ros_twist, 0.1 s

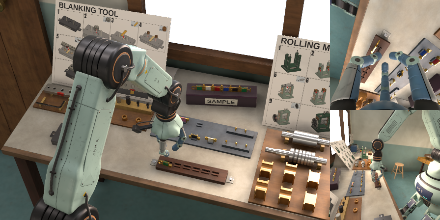R 406 -151 861, 0 1 -100, 99 -13 0, 22, tips 0 -18 147, 17 10 147, -17 10 147. Camera -641 -396 2171, 67 16 -73, 18 -98 -5

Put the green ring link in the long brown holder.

twist: {linear: {x: 0.000, y: 0.000, z: 0.000}, angular: {x: 0.00, y: 0.00, z: 0.00}}
gripper: {position: 0.011}
thumb: {thumb_x: 0.000, thumb_y: 0.067, thumb_z: -0.020}
index: {index_x: -0.071, index_y: -0.038, index_z: -0.019}
middle: {middle_x: 0.082, middle_y: -0.038, middle_z: -0.019}
